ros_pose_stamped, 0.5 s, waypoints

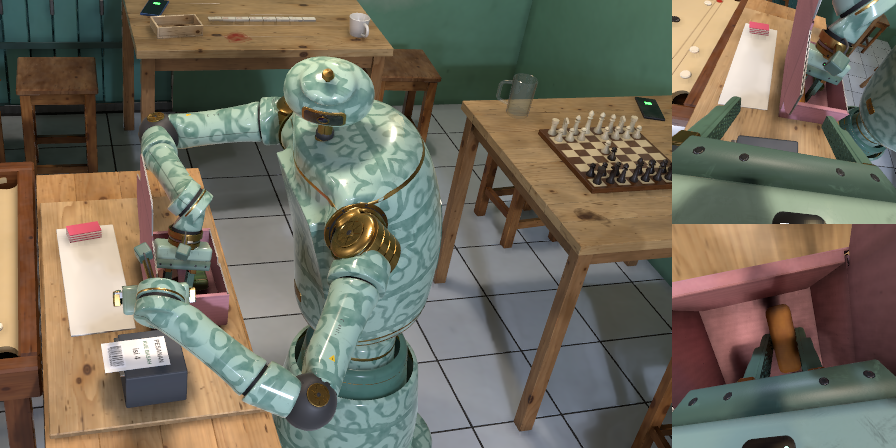R 436 38 37, 17 27 -95, 98 0 17, 31. L 499 174 168, -4 -82 -58, -100 5 1, 110. Base. Camera 660 1466 1248, -30 -77 -57, -95 28 12
right_pose: {position: {x: 0.4361, y: 0.0378, z: 0.0373}, orientation: {x: -0.691, y: -0.705, z: -0.157, w: 0.035}}
right_gripper: {position: 0.0308}
left_pose: {position: {x: 0.4986, y: 0.1735, z: 0.1682}, orientation: {x: 0.614, y: -0.641, z: 0.315, w: 0.336}}
left_gripper: {position: 0.1100}
base: {forward: 0.0000, left: 0.0000, turn_left: 0.000}

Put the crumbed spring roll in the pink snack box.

right_pose: {position: {x: 0.4367, y: 0.0377, z: 0.0354}, orientation: {x: -0.691, y: -0.705, z: -0.157, w: 0.035}}
right_gripper: {position: 0.0380}
left_pose: {position: {x: 0.4987, y: 0.1735, z: 0.1682}, orientation: {x: 0.614, y: -0.641, z: 0.315, w: 0.336}}
base: {forward: 0.0002, left: 0.0001, turn_left: 0.000}
